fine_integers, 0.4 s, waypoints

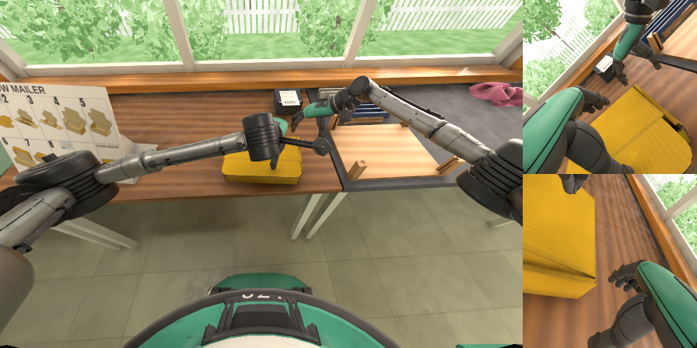R 620 -167 859, 3 5 -100, 45 89 6, 84, tips 15 -3 125, 21 97 126, 4 97 126, -13 97 122, -28 98 106. L 471 -44 933, 20 -4 -98, -96 21 -20, 96, tips 16 8 123, 21 -104 125, 4 -106 125, -13 -107 122, -28 -104 103. Base. Head 0 48. Camera 127 0 1296, 58 0 -82, 0 -100 0
62043,-16693,85862,7214,30344,927,8442,1471,-273,12466,2119,9653,12588,416,9685,12576,-1285,9657,12202,-2793,9768,10577,47083,-4428,93299,-18773,23389,-2367,9600,1595,781,12270,2095,-10418,12473,362,-10578,12480,-1283,-10678,12191,-2801,-10365,10264,0,0,0,-14,8385

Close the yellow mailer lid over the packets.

61462,-12644,84694,7208,30337,911,9600,1475,-1177,12284,2116,10527,12390,419,10685,12491,-1291,10698,12152,-2793,10412,10265,46222,-4398,89122,-18670,23263,-2682,9600,1634,816,12344,2102,-10572,12357,364,-10593,12479,-1277,-10634,12184,-2828,-10508,10222,3,-1,5,-28,8388
